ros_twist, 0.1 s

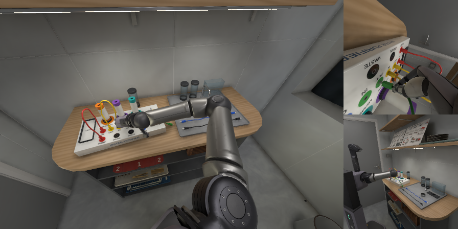R 587 -147 951, 75 -32 -58, 39 92 0, 0, tips 13 35 105, 14 44 106, 5 38 53, -9 36 47. Base. Head -43 45. Camera 111 -57 1411, 52 -48 -70, -68 -74 0

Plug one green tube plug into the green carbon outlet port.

twist: {linear: {x: 0.013, y: -0.007, z: -0.001}, angular: {x: 0.00, y: 0.00, z: 0.00}}
gripper: {position: 0.000}
thumb: {thumb_x: 0.000, thumb_y: 0.000, thumb_z: 0.000}
index: {index_x: 0.000, index_y: 0.000, index_z: 0.000}
middle: {middle_x: 0.000, middle_y: 0.000, middle_z: 0.000}
ring: {ring_x: 0.000, ring_y: 0.000, ring_z: 0.000}
cmd_vel: {linear: {x: 0.000, y: 0.000}, angular: {z: 0.00}}
head: {pan: 0.00, tilt: 0.00}
